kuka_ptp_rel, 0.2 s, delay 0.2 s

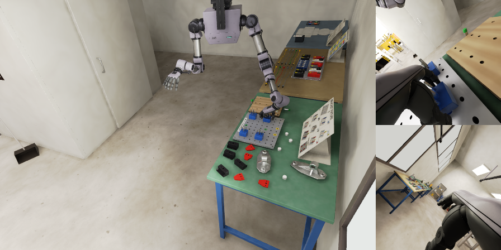R joints 0 0 120 -14 -52 5, 535 -313 405, 51 -19 -84, 85 -7 53, 96, tips 15 -12 123, 26 105 124, 5 106 125, -16 106 122, -40 102 103. L joints 15 21 45 53 -86 -131, 331 388 29, 0 1 -100, 28 96 1, 70, tips 15 -4 124, 24 -89 125, 5 -89 125, -11 -40 66, -27 -38 59. Torso joints 767. Base. Camera 1901 277 1152, -75 -29 -60, -26 96 -13

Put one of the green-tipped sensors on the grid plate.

R: PTP_REL {A1 -0.02, A2 -0.06, A3 0.01, A4 -0.02, A5 0.01, A6 -0.03}
L: PTP_REL {A1 -3.67, A2 2.25, A3 9.73, A4 2.89, A5 -3.07, A6 5.64}
L: GRIP(69.7)
